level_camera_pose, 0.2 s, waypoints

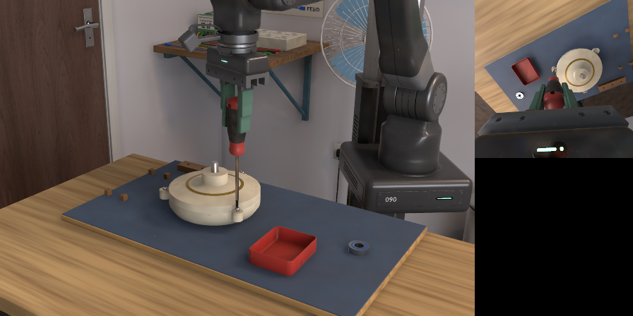R 0 306 966, 0 100 1, -61 -1 80, 31. Camera 529, 0 36 93, 100 -1 0
R500576491500600501439499580031

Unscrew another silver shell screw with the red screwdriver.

R500576492500600500474500597022
